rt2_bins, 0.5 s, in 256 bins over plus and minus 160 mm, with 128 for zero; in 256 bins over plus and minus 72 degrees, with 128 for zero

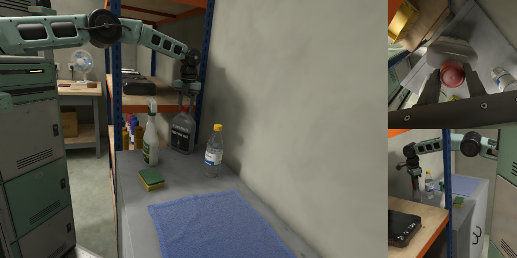R 622 464 217, 0 0 -100, 98 18 0, 38. Camera 964 -374 454, -31 89 -35, 93 36 11

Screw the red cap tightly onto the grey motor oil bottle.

0 128 129 129 128 128 128 80
